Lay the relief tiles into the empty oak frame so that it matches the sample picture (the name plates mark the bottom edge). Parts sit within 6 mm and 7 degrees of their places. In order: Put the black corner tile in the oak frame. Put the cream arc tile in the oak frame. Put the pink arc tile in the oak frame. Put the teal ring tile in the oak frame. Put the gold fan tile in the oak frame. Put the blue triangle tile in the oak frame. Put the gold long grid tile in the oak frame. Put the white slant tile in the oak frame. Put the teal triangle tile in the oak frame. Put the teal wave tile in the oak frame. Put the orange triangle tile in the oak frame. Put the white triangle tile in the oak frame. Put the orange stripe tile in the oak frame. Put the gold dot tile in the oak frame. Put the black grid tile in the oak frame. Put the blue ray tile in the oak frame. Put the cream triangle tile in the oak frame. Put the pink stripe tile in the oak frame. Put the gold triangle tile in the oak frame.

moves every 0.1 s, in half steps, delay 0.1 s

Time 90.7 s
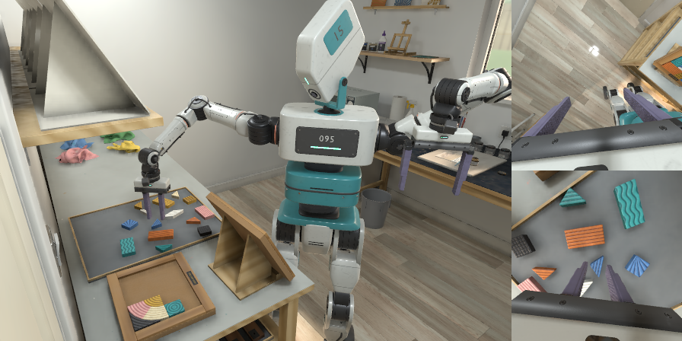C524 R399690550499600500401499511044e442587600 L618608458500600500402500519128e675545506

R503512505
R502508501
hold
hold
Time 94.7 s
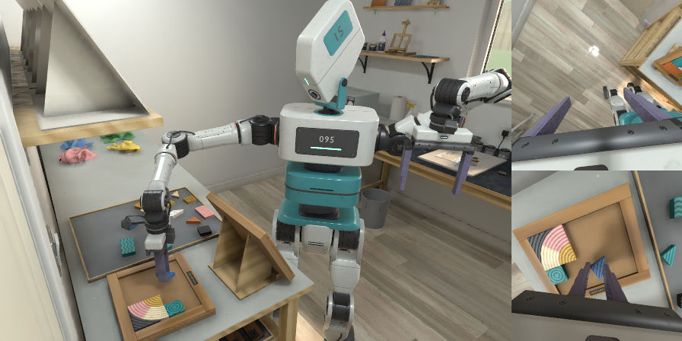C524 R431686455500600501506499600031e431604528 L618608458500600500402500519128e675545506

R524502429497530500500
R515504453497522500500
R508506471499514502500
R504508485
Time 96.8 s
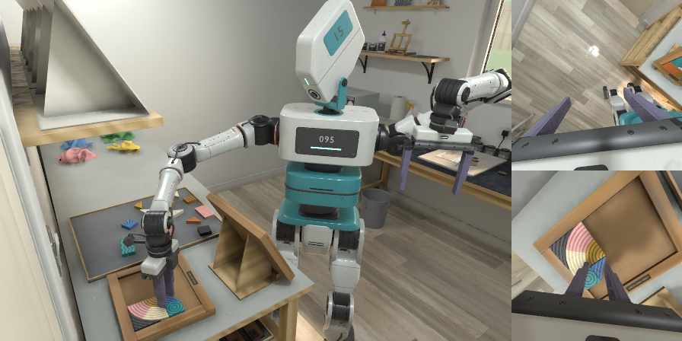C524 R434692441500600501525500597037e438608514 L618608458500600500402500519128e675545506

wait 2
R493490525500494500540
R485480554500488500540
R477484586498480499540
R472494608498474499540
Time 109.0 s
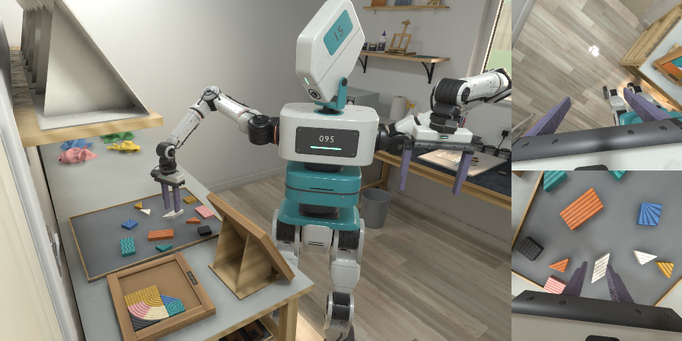C524 R411689568500600500415500553045e455579612 L618608458500600500402500519128e675545506

R499510507500502500500
R500508500
hold
hold
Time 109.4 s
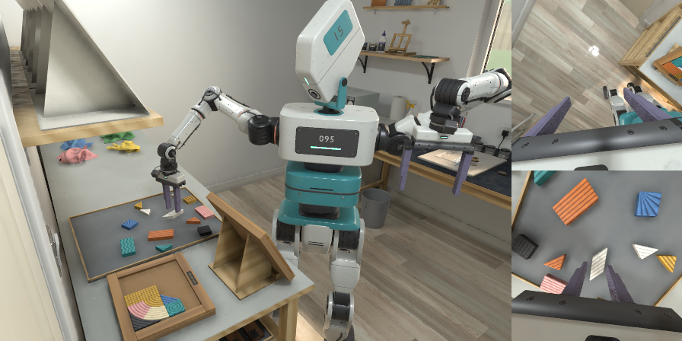C524 R411692570500600500416500555045e455580613 L618608458500600500402500519128e675545506

hold
R496506502
R493512502502500501500
R494516501
R498518499
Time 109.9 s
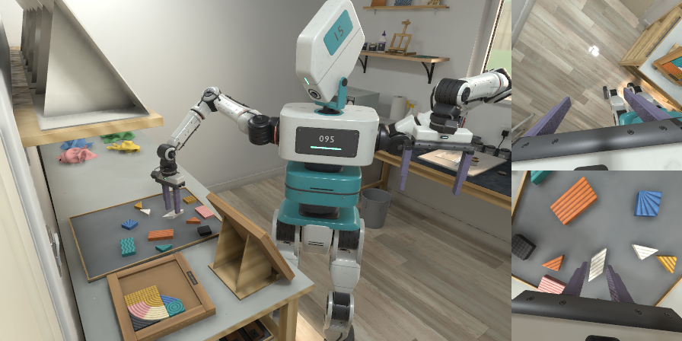C524 R411693571500600500416500555045e454580612 L618608458500600500402500519128e675545506

R500514500
R500510500
R500506500
hold
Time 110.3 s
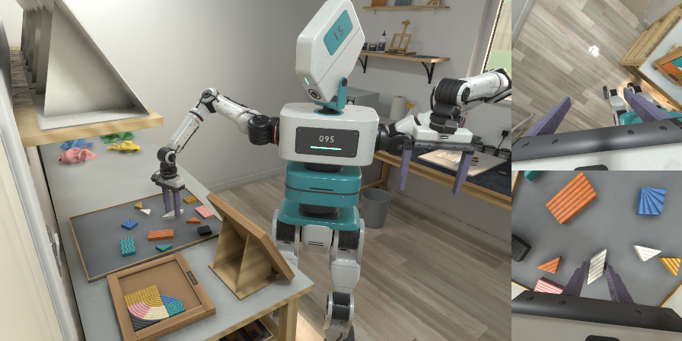C524 R410696571500600501416500555045e453581611 L618608458500600500402500519128e675545506

hold
R500500500500500500477
hold
hold
hold
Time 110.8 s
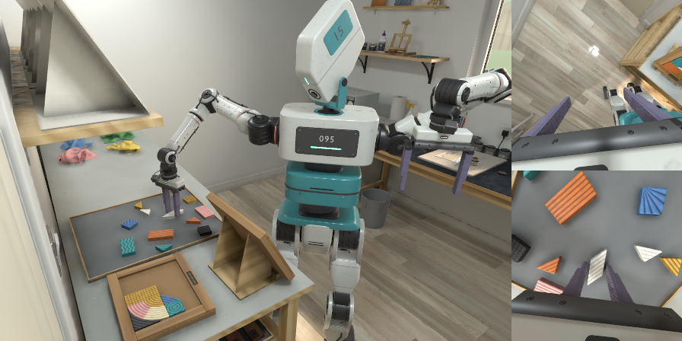C524 R410696571500600500416500555033e453582611 L618608458500600500402500519128e675545506

hold
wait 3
R500476500e511496509
R501454496500502500500e518486512
R506450477500508500500e509482502
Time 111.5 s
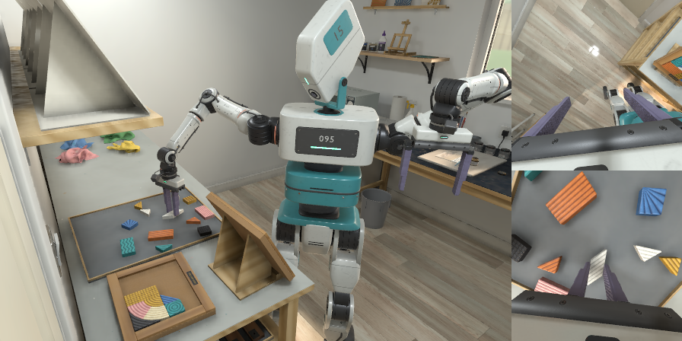C524 R410694570500600500416499555032e454581612 L618608458500600500402500519128e675545506

R512458450501514498500e492486488
R515476420501524498500e472498475
R520494395500530500500e453510457
R521502384500534500500e444518448
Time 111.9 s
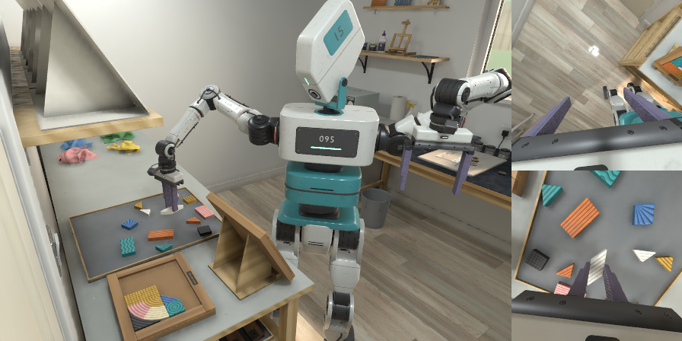C524 R413685560500600501423499564032e452579609 L618608458500600500402500519128e675545506

R523502382498536499500e444524439
R523500382497536500500e448530437
R524500384499534502500
R523500382499534502500
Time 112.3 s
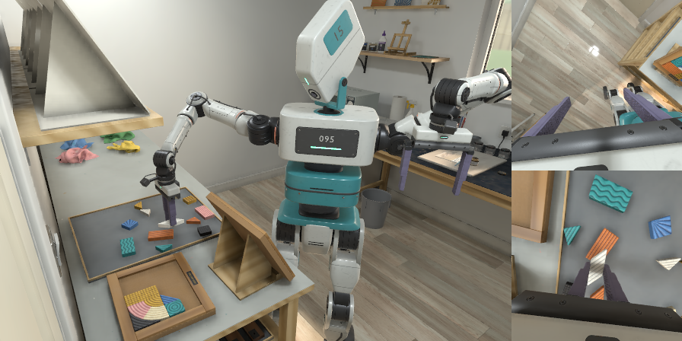C524 R417686534500600501443500582032e440584596 L618608458500600500402500519128e675545506

R521502384500536500500
R523500382498536499500
R524500384497536500500
R523500385499536502500
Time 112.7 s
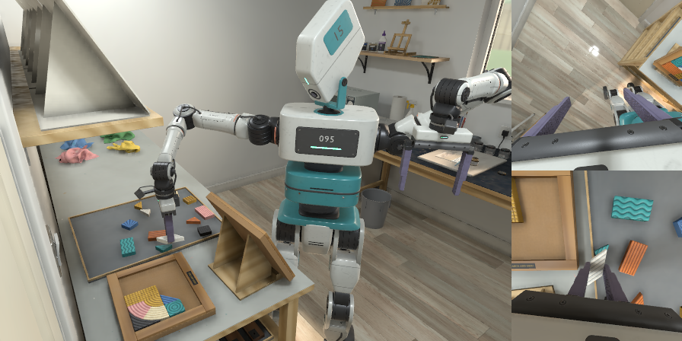C524 R423686504501600500470500595032e428594572 L618608458500600500402500519128e675545506

R523500382500534500500
R523500382500534500500
R521500384499534502500
R520500388499534502500e511522394
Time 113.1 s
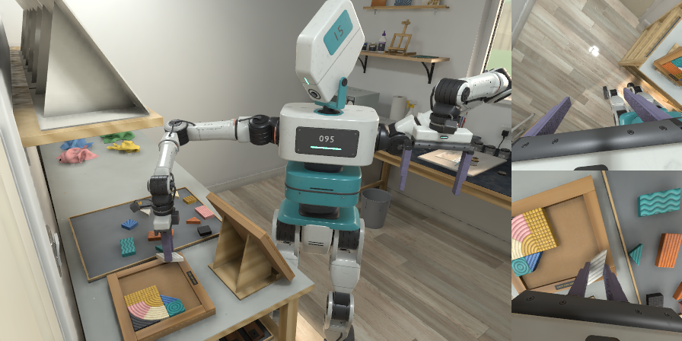C524 R428686482501600501493499600032e426601554 L618608458500600500402500519128e676545506

R520500395499532502500
R517500411499526502500
R514504432499520502500
R509504453497514500500
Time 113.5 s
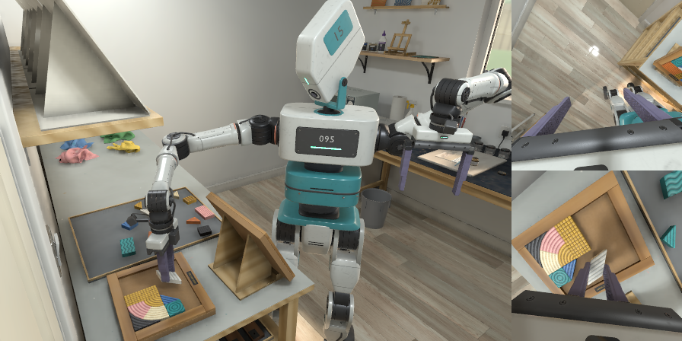C524 R432686459501600501517499598032e430605532 L618608458500600500402500519128e675545506

R505506471497508500500
R501506486
R501506496
R500504500500500500500
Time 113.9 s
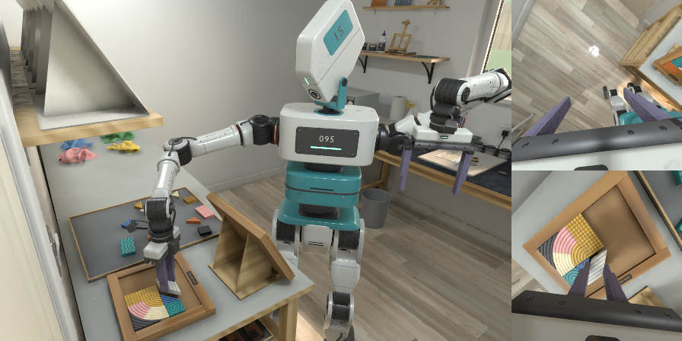C524 R434688451500600500524500597032e433607525 L618608458500600500402500519128e675545506

R500502500
R500502500
hold
hold
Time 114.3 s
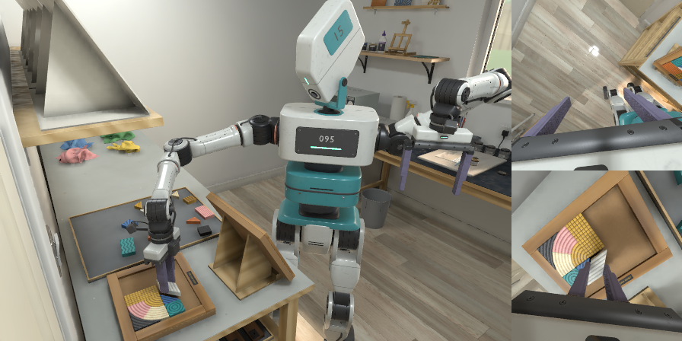C524 R434688451500600500525500597032e433607525 L618608458500600500402500519128e675545506

hold
R500506500500502500500
R498510499
R500510497500502500500
R499508494
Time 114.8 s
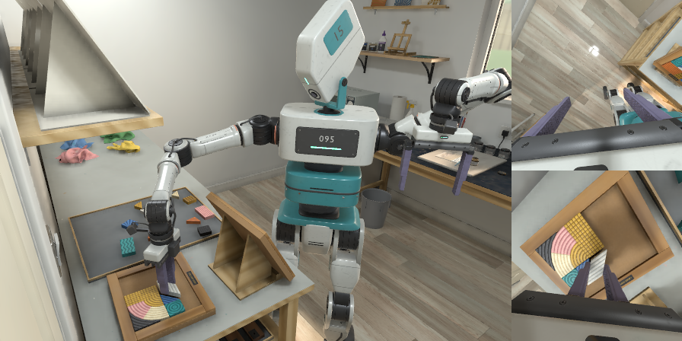C524 R434689451500600500525500597032e433608525 L618608458500600500402500519128e675545506

R497508495
R493508497500500500510
R494506498500500500506
hold
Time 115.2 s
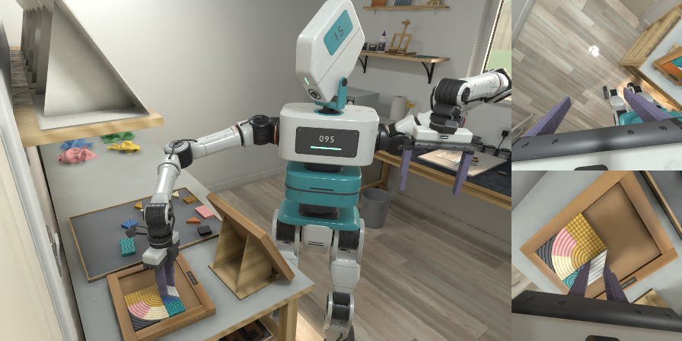C524 R433691450500600500526500597032e434609523 L618608458500600500402500519128e675545506

hold
hold
hold
hold
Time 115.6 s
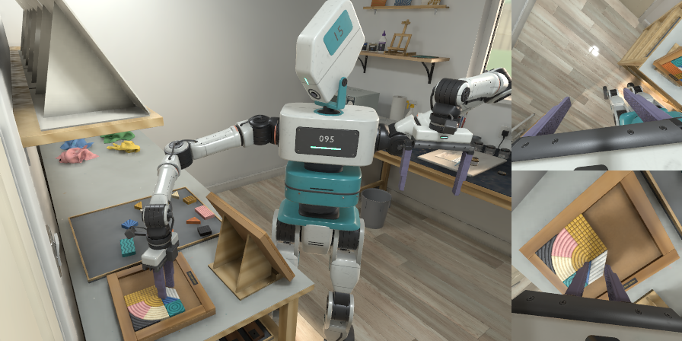C524 R433692450500600500526500597038e434609523 L618608458500600500402500519128e675545506

hold
R493488525500494500506
R485478554500488500500
R477484586500482500500
R471496610500476500500
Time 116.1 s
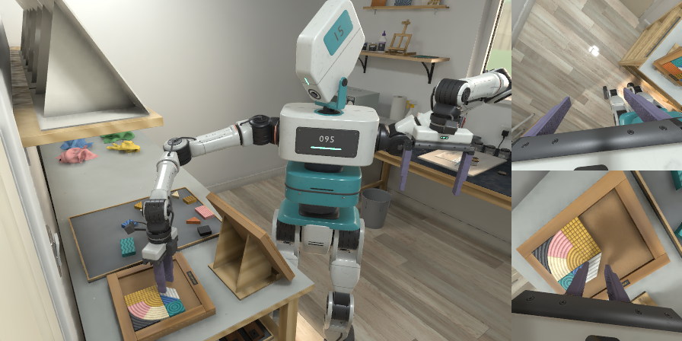C524 R431689456500600500522500598038e431607529 L618608458500600500402500519128e675545506

R468500620501474498500
R468500620501474498500
R468500620501474498500
R468500620501476498500
